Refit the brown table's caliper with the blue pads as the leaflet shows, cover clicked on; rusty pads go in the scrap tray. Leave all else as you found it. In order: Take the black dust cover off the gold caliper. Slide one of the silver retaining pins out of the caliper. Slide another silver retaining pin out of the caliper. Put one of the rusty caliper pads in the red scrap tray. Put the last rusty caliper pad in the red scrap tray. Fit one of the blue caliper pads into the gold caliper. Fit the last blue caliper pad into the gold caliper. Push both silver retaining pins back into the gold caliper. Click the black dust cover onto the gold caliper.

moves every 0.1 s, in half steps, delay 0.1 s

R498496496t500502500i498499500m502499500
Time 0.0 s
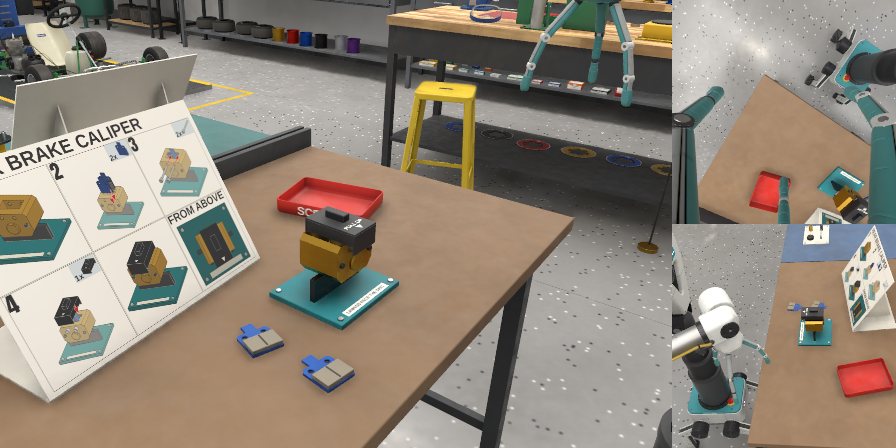C526 R611560514500600500444500417175t500404700i583548700m417548700e699496513

Rt500504500i494497501m506497501
Rt500505499i478487506m522487506
Rt500506500i478487506m522487506
Rt500508501i478487505m522487505
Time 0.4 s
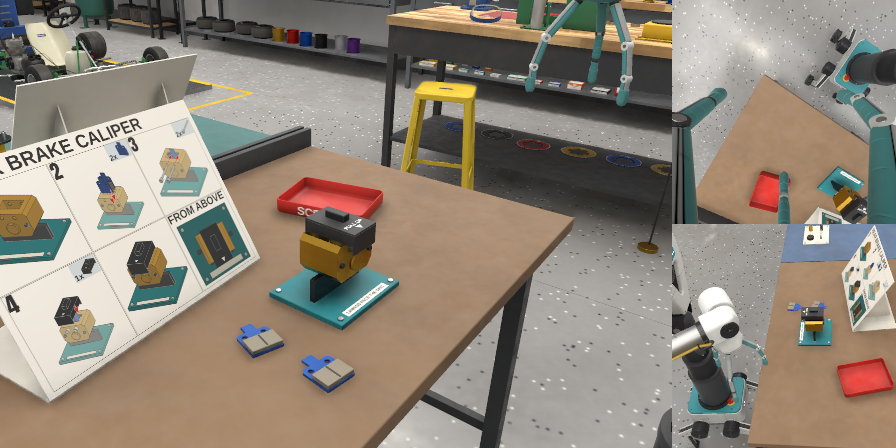C526 R611560514500600500444500417156t500409699i570540703m430540703e699496513

R497498498t500510501i478487503m522487503
Rt500509500i482490501m518490501
Rt500508500i486492500m514492500
Rt500509499i491495498m509495498
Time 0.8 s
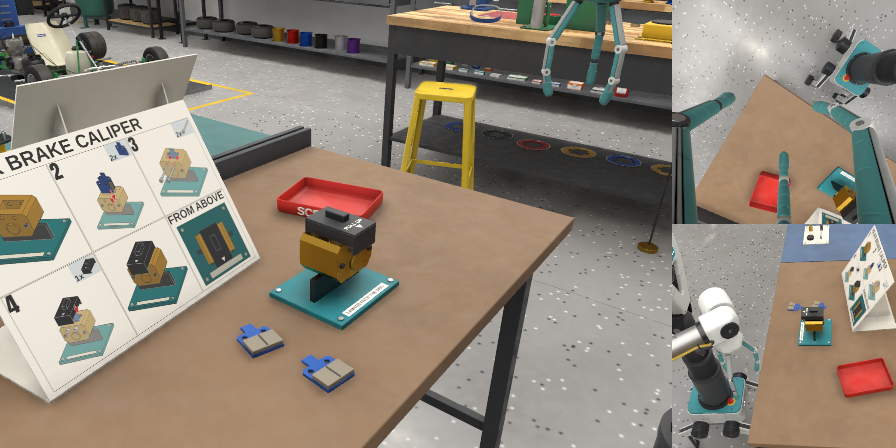C526 R611560514500600500444500417112t500419700i546526707m454526707e699496513

Ri493496498m507496498
Ri494496498m506496498
Ri494496497m506496497
Ri494496497m506496497
